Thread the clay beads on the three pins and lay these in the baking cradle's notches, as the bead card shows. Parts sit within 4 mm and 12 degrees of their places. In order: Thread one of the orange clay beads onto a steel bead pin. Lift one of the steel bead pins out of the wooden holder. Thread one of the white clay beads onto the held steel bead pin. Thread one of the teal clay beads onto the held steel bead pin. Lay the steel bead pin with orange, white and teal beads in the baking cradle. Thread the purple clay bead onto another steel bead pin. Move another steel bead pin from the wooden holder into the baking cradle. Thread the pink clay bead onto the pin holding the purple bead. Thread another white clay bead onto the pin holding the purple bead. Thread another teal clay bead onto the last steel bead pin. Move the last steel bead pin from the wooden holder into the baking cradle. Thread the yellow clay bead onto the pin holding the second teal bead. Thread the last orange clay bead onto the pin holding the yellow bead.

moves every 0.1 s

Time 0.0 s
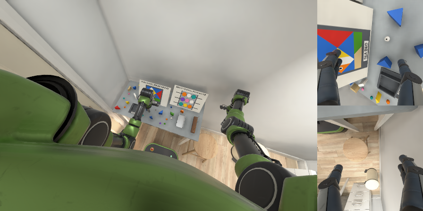C564 R638714329500600500531500595126t500425646i512574647m488574647e595630279 L484713357515588545472548417126t500575645i512426647m488426647e453655264

R499499499t500501500i500499500m500499500 L499499499t500499500i500501500m500501500
R499500499502501501500t500509500i500491500m500491500 L501500498500499500500t500491500i500509500m500509500
R498503500505502502500t500512500i500488500m500488500 L503501496499498499500t500488500i500512500m500512500
R498505500508503503500t500511500i500489500m500489500 L505502494498497498500t500489500i500511500m500511500
R497507500511504505500t500510499i500490499m500490499 L507502492498495498500t500489500i500511500m500511500
R496508499514506506500t500511500i500489500m500489500 L509503490498494498500t500489500i500511500m500511500
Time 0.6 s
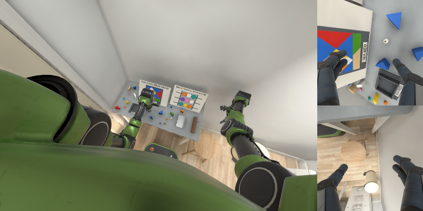C564 R638715329497600507534494594103t500439646i512559647m488559647e595632276 L486714355515588545476547415104t500561646i512440647m488440647e453655264

R495510498517507507500t500511500i500489500m500489500 L510503488497493498500t500489500i500511500m500511500
R494510498518508508500t500512500i500488500m500488500 L512504487497493497500t500489500i500511500m500511500
R492509497519508508500t500511500i500489500m500489500 L513504486496492497500t500489500i500511500m500511500
R490507495519508509500t500511500i500489500m500489500 L515505486496491497500t500489500i500511500m500511500
R488505492518508509500t500511500i500488500m500488500 L515505485495490497500t500489500i500511500m500511500
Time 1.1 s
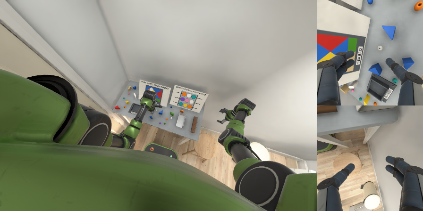C564 R635719329488594532545477586069t500456646i512542647m488542647e593639266 L491715351513590542487544411070t500544646i512457647m488457647e453655263

R485502489518509510500t500512500i500488500m500488500 L515505485495490497500t500489500i500512500m500512500
R482500486518509510500t500512500i500488500m500488500 L516504485495490497500t500488500i500512500m500512500
R480499483517510511500t500512500i500488500m500488500 L516504485495490497500t500488500i500512500m500512500
R478499481517510511500t500513500i500487500m500487500 L515504485494491497500t500494499i500504499m500504499
R476499479516510512500t500505499i500496499m500496499 L515503485494491498500t500485495i500512497m500512497
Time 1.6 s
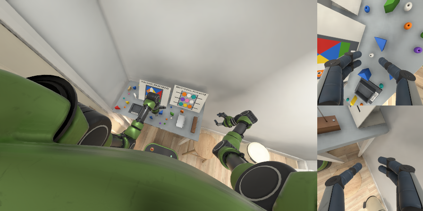C564 R629720325481583553559466574037t500472646i512526647m488526647e586648252 L497717346511592538500538408039t500528646i512472647m488472647e453655263

R474499477516509512500t500514495i500489497m500489497 L516503485494490498500t500495499i500504499m500504499
R474499476516509512500t500505499i500496499m500496499 L516503485493490498500t500489497i500509498m500509498
R473500476515509511500t500512496i500490497m500490497 L516503486493490498500t500503502i500498501m500498501
R473500477514509511500t500496502i500502501m500502501 L516503486493490499500t500505502
R473500477514509511500t500503500i500497500m500497500 L517503486493490499500
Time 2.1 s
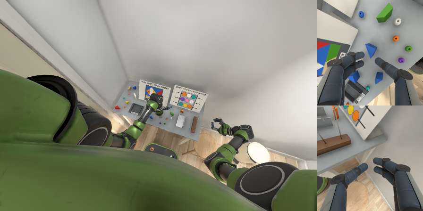C564 R618719316477564573575463555012t500486643i512515644m488515644e575653239 L505719339508595530515529405026t500521645i512478646m488478646e454655265

R473500477514509511500t500494503i500504502m500504502 L517503485493490499500i500498501m500498501
R473500477513509511500 L517503486492489499500
R473500477513509511500 L516503486492489500500
R472499478513509511500 L516504486491489500500
R472499478513509511500t500499500 L516504487491489500500
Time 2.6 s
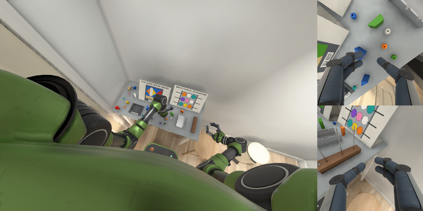C564 R607719307479546586586467539021t500481646i512519646m488519646e563655230 L512721334504598520530518406031t500525646i512476647m488476647e456655267

R471499479513509511500 L516506488491489500500
R471499480513509511500 L515507489491489500500
R470499481513509511500 L513509491492490500500
R470498482513509511500 L510510493492491500500
R469498483513509512500 L508511494493492501500
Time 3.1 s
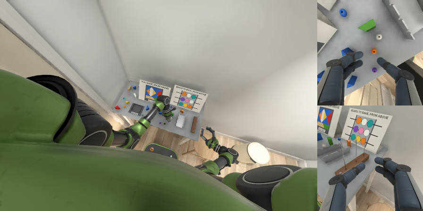C564 R596718300485527595595476522021t500480645i512519646m488519646e551655225 L518724329501600509543507410031t500525646i512476647m488476647e459655271

R468497486513508512500 L506511496494492500500
R468496488513508513500 L504510497495493500500
R471495491512507512500 L503508498496495500500
R473495493511507512500 L502507499497496500500
R477495495510505511500 L501505499497497500500
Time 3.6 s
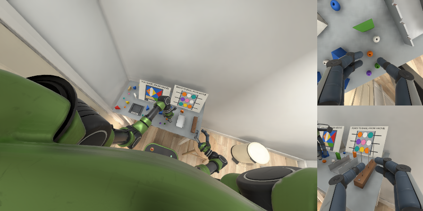C564 R584717295493508599599490508021t500480645i512519646m488519646e543654223 L520728328500600502551501414031t500525646i512476647m488476647e461654274

R481495496510504510500
R486496498508503508500
R491497502505502505500
R495498503503501503500
hold
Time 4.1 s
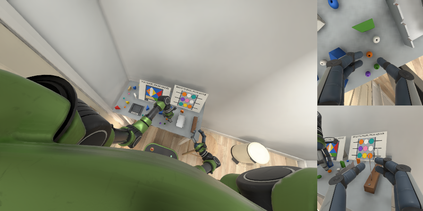C564 R579715295497498600600500503021t500480645i512519646m488519646e542654222 L520729328500600500553500415031t500525646i512476647m488476647e462654275

hold
hold
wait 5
R499499499 L499499498
hold
hold
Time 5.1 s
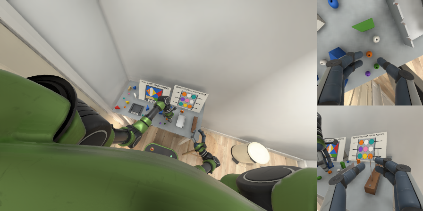C564 R579715295497497600600501503021t500480645i512519646m488519646e542654222 L520729328500600500553500415031t500525646i512476647m488476647e462654274

hold
hold
R499499503
R499499507
R499499512
R499499515500501500500
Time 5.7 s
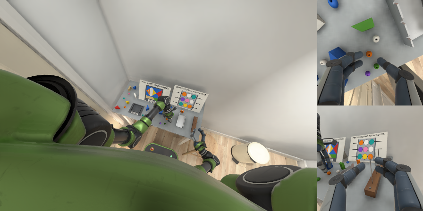C564 R579715298497497600600501503021t500480645i512519646m488519646e542654222 L520729328500600500553500415031t500525646i512476647m488476647e462654274

R499499515
R499498512
R500498507
R499499503
hold
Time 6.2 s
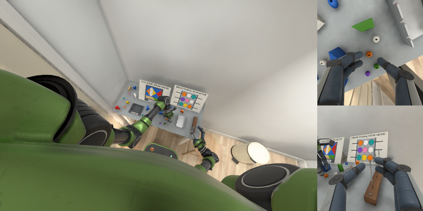C564 R578714302497498600600501503021t500480645i512519646m488519646e543654220 L520729328500600500553500415031t500525646i512476647m488476647e462654274

hold
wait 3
R501499500t500505500i500496500m500496500 L500509500t500495500i500505500m500505500
L500518500
R501500500t500505500i500495500m500495500 L500521500t500495500i500505500m500505500
Rt500505500i500495500m500495500 L500518499t500495500i500505500m500505500
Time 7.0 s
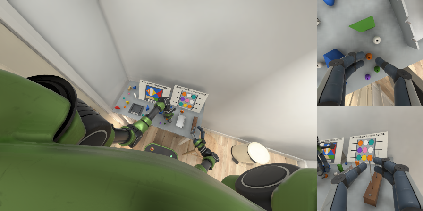C564 R579714302498498600600501502014t500484646i512516646m488516646e544654221 L520732328500600500553500415024t500521646i512480647m488480647e463654276

Rt500505500i500495500m500495500 Lt500495500i500505500m500505500
Rt500505500i500495500m500495500 L499505499t500495500i500505500m500505500
Rt500505500i500495500m500495500 Lt500495500i500505500m500505500
Rt500505500i500495500m500495500 Lt500495500i500505500m500505500
Rt500504500i500495500m500495500 Lt500495500i500505500m500505500
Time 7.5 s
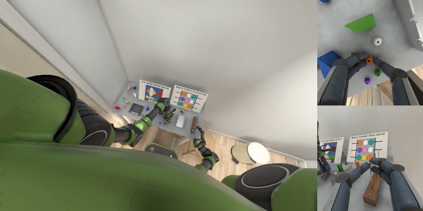C564 R579715302498497600600501502000t500491646i512509647m488509647e544654221 L520736328500600500553500415010t500514646i512487647m488487647e463654276

Rt500502499i500499499m500499499 Lt500498499i500502499m500502499
Rt500504497i500497498m500498498 Lt500496498i500503498m500503498
hold
Rt500506498i500495499m500496499 Lt500495498i500503499m500503499
Rt500505499
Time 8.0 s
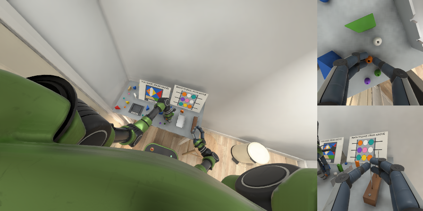C564 R579715302498498600600501502000t500492645i512508647m488508646e544654221 L520736328500600500553500415008t500513645i512487646m488487646e463654276

R499498499 L499494500501500498500
R499495499 L499481502502499495500
R499492499 L498467506503497487500
R499490499 L495456511505495476500
R500488499 L493452516507493467500
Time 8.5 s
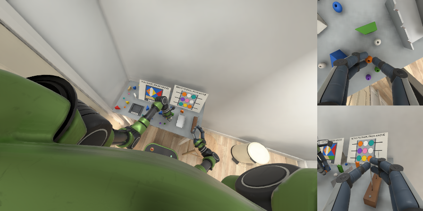C564 R579713302498498600600501502000t500492646i512508647m488508647e542654220 L520728330513599503554495416008t500513645i512487647m488487647e459655271

R499487498 L492453520509491461500
R499484501499499502500 L492457523510490459500
R499480506499497506500 L493461525511490458500
R497475518497494512500 L493463526511490458500
R494472532494491519500 L493465525511490458500
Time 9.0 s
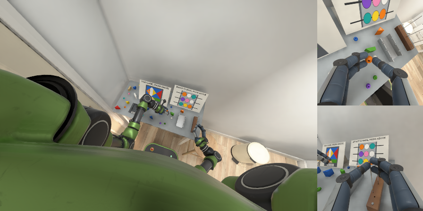C564 R579706305495499600600507505000t500492646i512508647m488508647e540653218 L519710340562577519556474421008t500513645i512487647m488487647e453655261

R490472546490490525500 L494466525511489458500
R486475555485492529500 L494467524511488458500
R481479558481496531500 L494469523511488459500
R477484557477499531500 L494472521511488460500
R475487554475502530500 L498478518509490466500
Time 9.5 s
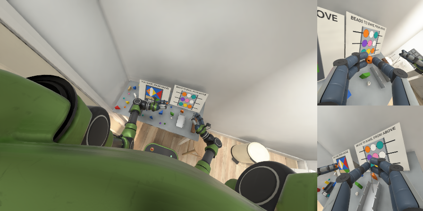C564 R574698323484514598591541509000t500492646i512508647m488508647e548654216 L517697349587533537548457424008t500513645i512487647m488487647e453655262

R474490552474503529500 L504486515506492476500
R474491551474505529500 L507493510504495486500
R474492550473506528500
R474492550473506528500 L503498501501499497500
R473493549473506528500 L501499500
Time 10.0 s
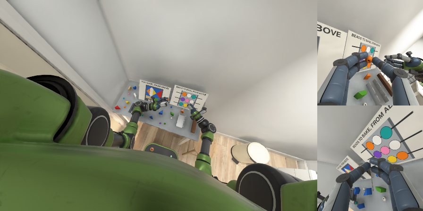C564 R562695347477544587564574479000t500492646i512508647m488508647e554655219 L519692354589505546542450424008t500513645i512487647m488487647e453655267

R473493550473507527500
R473494549474508527500
R476494545476507525500
R480495537480506521500
R486496526486505514500
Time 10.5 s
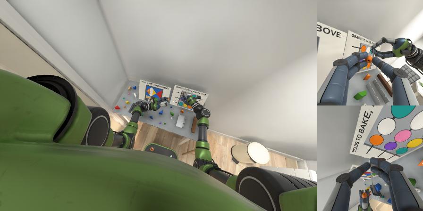C564 R551693365464562570533578447000t500492646i512508647m488508647e559655234 L519692354589505546542450424008t500513645i512487647m488487647e454655267

R492497513492503508500 Lt500497499i500504498m500505498
hold
hold
hold
R500499500
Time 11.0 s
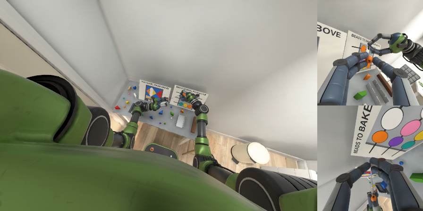C564 R549693369461564566526576441000t500492646i512508647m488508647e560655238 L519692354589505546542450424008t500513645i512488646m488488646e454655267

hold
hold
hold
hold
L503499500
L506499501500499500500
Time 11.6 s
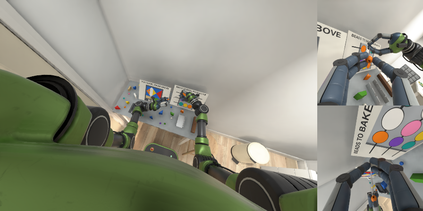C564 R549693369461564566526576441000t500492646i512508647m488508647e560655238 L519692354589505546542450424008t500513645i512488646m488488646e454655267

L508500502
L509500502
L508500502500499500500
L507500502
L507500502
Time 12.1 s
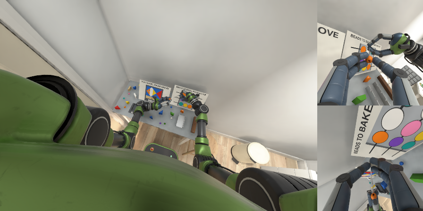C564 R549693369461564566526576441000t500492646i512508647m488508647e560655238 L523692355588505547543450425008t500513645i512488646m488488646e454655268

L507500502
L506500502
L505499502
Ri500495497 L504499501
hold
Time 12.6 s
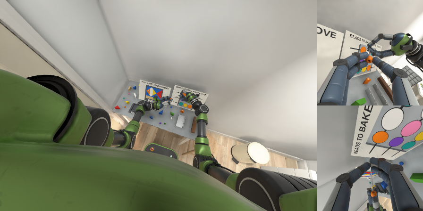C564 R549693369461564566526576441000t500492646i512508647m488508647e560655238 L525692357588505547543450425008t500513645i512488646m488488646e454655270

hold
hold
L504499501t500496499i500503500m500503499
L510500504
L517500508
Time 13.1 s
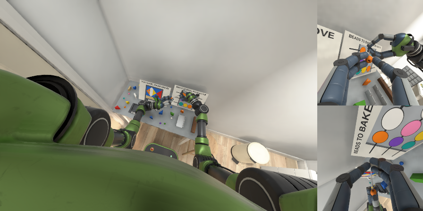C564 R549693369461564566526576441000t500492646i512508646m488508647e560655238 L527692358588505547543450425008t500513645i512488647m488488646e455655271

L522501511
L526501513
L528501514
L526500512
L522500510
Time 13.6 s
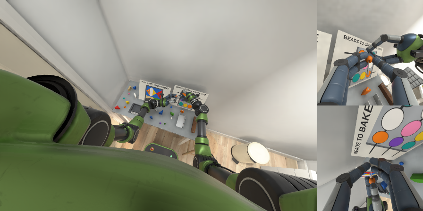C564 R549693369461564566526576441000t500492646i512508646m488508647e560655237 L537693363588505547543450425008t500513645i512488647m488488646e458654279

L516500507
L511500505
hold
hold
hold
hold
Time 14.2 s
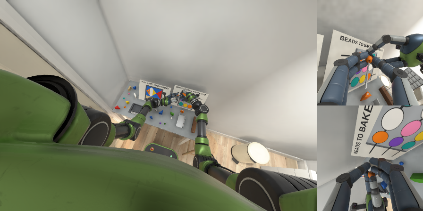C564 R549693369461564566526576441000t500492646i512507646m488508647e560655237 L541693365588505547543450425008t500513645i512488647m488488646e460653283

L500499499
hold
Ri500496499m500495498
hold
L500499499
hold
Lt500498499i500502499m500502499
L500499499499500499500t500499500i500501500m500501500
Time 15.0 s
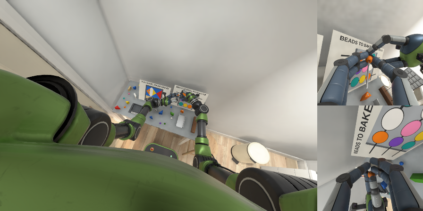C564 R549693369461564566526576441000t500492646i512508647m488508647e560655237 L541693365588505547543450425008t500513646i512488647m488487646e460653283

Lt500502500i500498500m500498500
Lt500503500i500497500m500497500
Lt500504500i500496500m500496500
Lt500508500i500492500m500492500
L498499498t500509500i500491500m500491500
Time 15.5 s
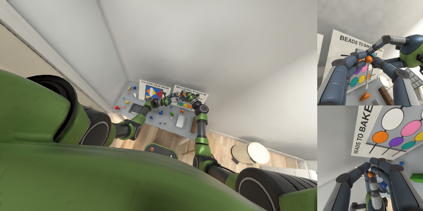C564 R549693369461564566526576441000t500492646i512508647m488508647e560655237 L541693365588505547543449425015t500517646i512484647m488484647e460652283

L495499497501500501500
L490499494
L484499491
L475498486501500500500
L465498480
